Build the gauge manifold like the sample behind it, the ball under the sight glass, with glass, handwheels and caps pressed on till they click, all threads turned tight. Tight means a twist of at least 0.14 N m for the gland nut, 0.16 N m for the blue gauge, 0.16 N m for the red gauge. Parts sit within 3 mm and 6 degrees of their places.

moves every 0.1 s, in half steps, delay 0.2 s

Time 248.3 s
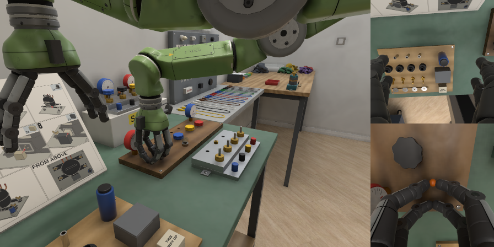C520 R478577387500600500586500448006t519490647i518512647m482506646r482494645e553495379 L446532336500600500560500580126t518574647i518426647m482426647r482574647e517486309

hold
R506496500
R516486505
R531474512500502500500
R559472522500504500500
R582476531500506500500
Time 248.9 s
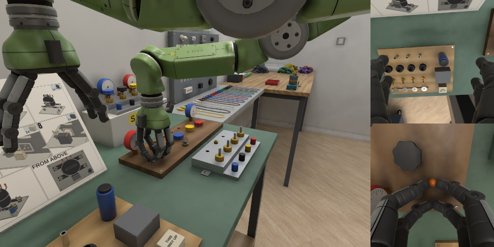C520 R480575388500600500586500448006t519490647i518512647m482506646r482494645e555496379 L446532336500600500560500580126t518574647i518426647m482426647r482574647e517486309

R596484536500506498500
R598488538500506498500
R600490540500506498500
R598490540500506498500
R596492538500506498500i501490496
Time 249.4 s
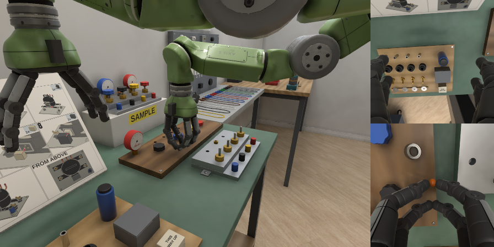C520 R501570396499600500583500444006t519490647i518512647m482506646r482494645e574507380 L447532336500600500560500580126t518574647i518426647m482426647r482574647e517486309

R592494536
R574500529500504498500i501490496
R555504521i501490496
R529504512i501490496
Ri501490496
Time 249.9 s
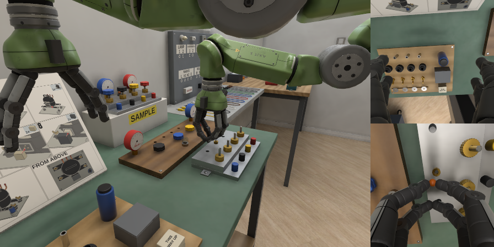C520 R522569405500600500580500441006t519490647i518512647m482506646r482494645e594512380 L447532336500600500560500580126t518574647i518426647m482426647r482574647e517486309

R502500500i502490496
Ri502490496
Ri502490496
Ri502490496
R502502498i502490496
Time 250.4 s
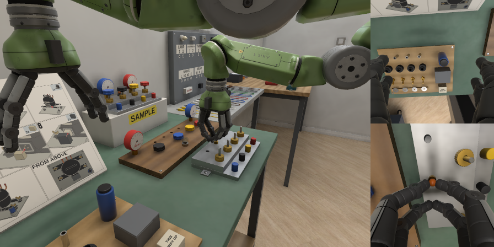C520 R524569406500600500580500440006t519490647i518512647m482506646r482494645e596513379 L446532336500600500560500580126t518574647i518426647m482426647r482574647e517486309

R500508498i502490496
R500512498i502490496
R500512500i502490496
R500508500i502490496
R502504500i502490496
Rt499507498i502490496
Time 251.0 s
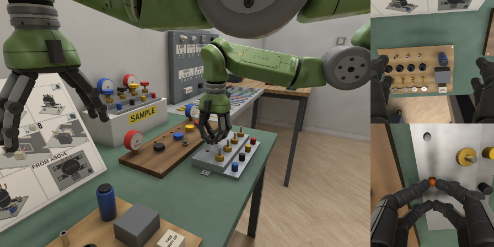C520 R524571406501600500580500441006t519490647i518512647m482506646r482494645e596513379 L447532336500600500560500580126t518574647i518426647m482426647r482574647e517486309

Ri502490496
Ri502490496
Rt500503498i501495498m500497499r500503499
R502498500t501500500i500500501m500499500r500501500
Rt501499500i500501500m500501500r500499500
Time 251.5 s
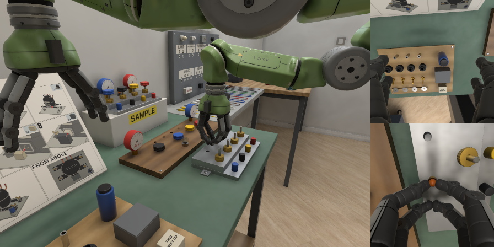C520 R524572406500600500580500440006t518490647i518512647m482506646r482494645e596513379 L447532336500600500560500580126t518574647i518426647m482426647r482574647e517486309

Rt500499500i500502500m500502500r500498500
Rt500498499i500502499m500502499r500498499
Rt500497500i500503500m500503500r500497500
Rt500494500i500506500m500508501r500491501
Rt500495500i500503500m500508501
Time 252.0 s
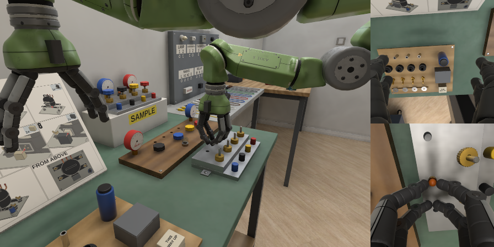C520 R524572406500600500580500440010t518488647i518514647m482508646r482492646e596513379 L447532336500600500560500580126t518574647i518426647m482426647r482574647e517486309

Rm500507501r500493501
hold
R502498498m500502500
hold
hold
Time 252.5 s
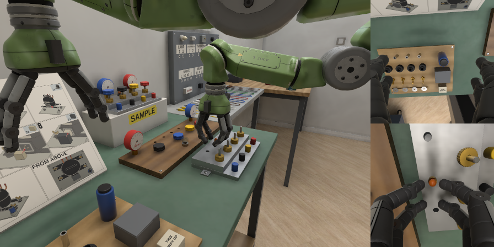C520 R524572406500600500580500440020t518482647i518518647m482518647r482482647e596513379 L447532336500600500560500580126t518574647i518426647m482426647r482574647e517486309

hold
R498476500t500495500i500505500m500505500r500495500
R490456501500502500500
R460458506
R429476510
R409496512
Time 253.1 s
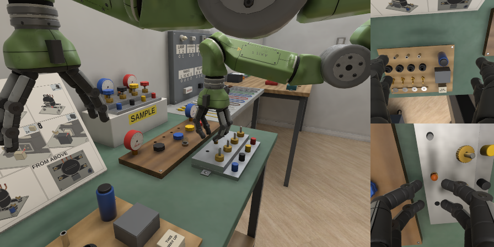C520 R522566406500600500580500440029t518477647i518522647m482522647r482478647e595512380 L447532336500600500560500580126t518574647i518426647m482426647r482574647e517486309

R407512510500502502500
R423520509
R447518507
R476510503
hold
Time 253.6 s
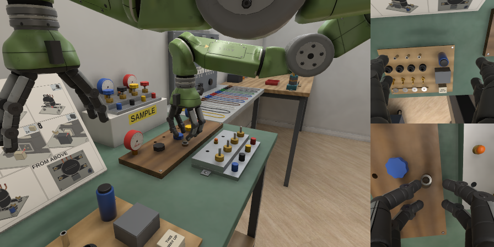C520 R500568409501600500579499439030t518477647i518523647m482523647r482477647e575506385 L446532336500600500560500580126t518574647i518426647m482426647r482574647e517486309

hold
hold
R502512502
R504524500
R504528500
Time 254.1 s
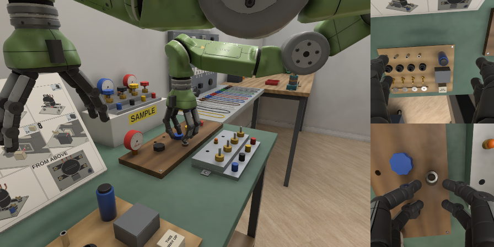C520 R498569409500600500579500439030t518477647i518523647m482523647r482477647e573505386 L447532336500600500560500580126t518574647i518426647m482426647r482574647e517486309

R504522500t500504500i500496500m500497500r500503500
R504514500t500506500i500494500m500495500r500506500
R504506498t500506500i500494500m500495500
Rt500506500i500494500m500495500r500506500
Rt500506500i500494500m500495500r500506500
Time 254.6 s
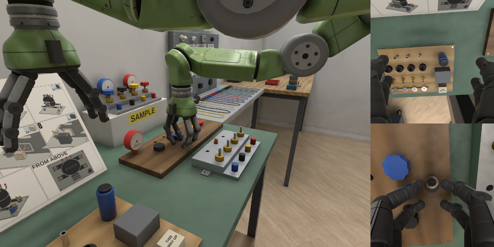C520 R499574409500600500579500439022t518481647i518519647m482520647r482481647e573506386 L446532336500600500560500580126t518574647i518426647m482426647r482574647e517486309

Rt500501499i500499499m500495500r500506500
Rm500495500r500506500
Rm500495500r500506500
Rm500495500r500506500
Rm500495500r500506500
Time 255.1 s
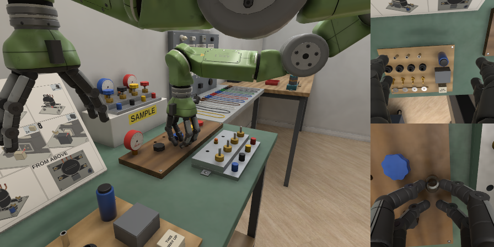C520 R499574409500600500579500439019t518483647i518518647m482513647r482489647e573507386 L446532336500600500560500580126t518574647i518426647m482426647r482574647e517486309

Ri500499500m500494500
Rt500502499i500496499m500497498r500504498
Rt500507497i500489496m500490495r500511494
R504496500t500512495i500481492m500484491r500518490
R510480499t500514494i500480491m500481490r500519489
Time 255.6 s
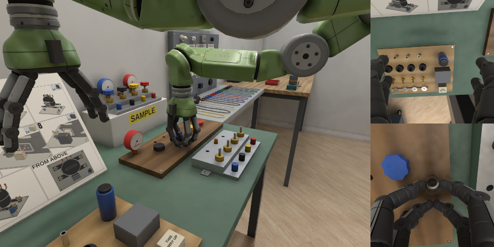C520 R499574409500600500579500439018t518484646i518518647m482508647r482495647e573507386 L447532336500600500560500580126t518574647i518426647m482426647r482574647e517486309

R522462497500502500500t500513495i500481492
R550454495500504500500
R577458493500506500500r500518490
R593466490500508498500
R593476490500508498500
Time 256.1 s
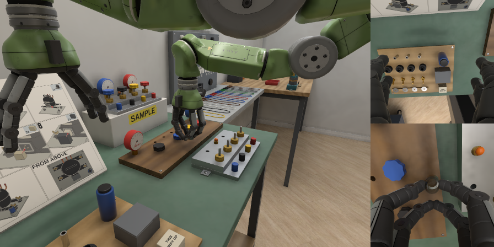C520 R505567408499600500578501438015t518485646i518516646m482507646r482496646e577508385 L446532336500600500560500580126t518574647i518426647m482426647r482574647e517486309

R577494493500506498500
R552508495498504498500
R526510498
R510504499
hold
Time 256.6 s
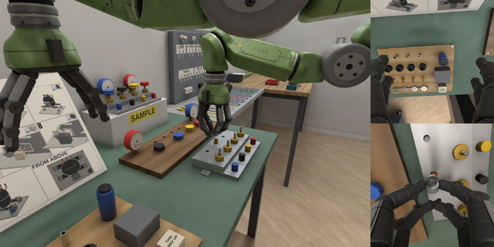C520 R523564406500600500575500433015t518485646i518516646m482507646r482496646e595512380 L447531336500600500560500580126t518574647i518426647m482426647r482574647e517486309

hold
R502504500
R504512500
R504516500
R502518500
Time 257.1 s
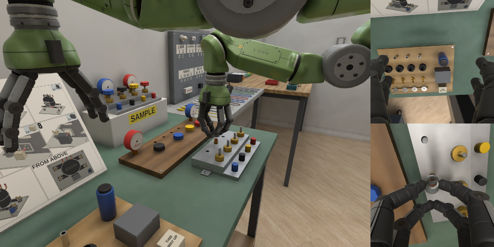C520 R524566406500600500575500434015t518485646i518516646m482507646r482496646e595512380 L447532336500600500560500580126t518574647i518426647m482426647r482574647e517486309

R502516500
R502514498
R502510500
R502508498
hold
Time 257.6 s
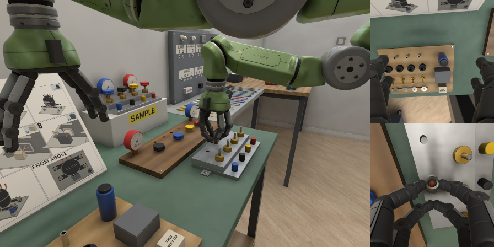C520 R524570406500600500575499433015t518485646i518516646m482507646r482496646e596513380 L446532336500600500560500580126t518574647i518426647m482426647r482574647e517486309

hold
hold
R502504500t500524488i500467482m500468479r500532478
R502508500t500537475i500451462m500453457r500546456
R502510500t500542468i500446451m500449446r500550444
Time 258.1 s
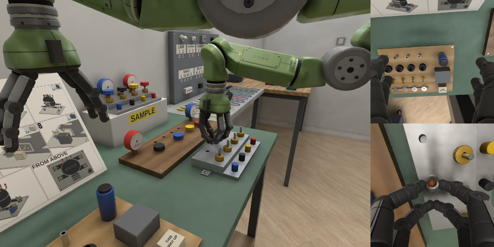C520 R524571406500600500575500433015t518485646i518516646m482507646r482496646e596514380 L447532336500600500560500580126t518574647i518426647m482426647r482574647e517486309

R502512500
R504516498t500540470
R504520498i500445451m500450447
R504524498500500500500r500550445
R506528498
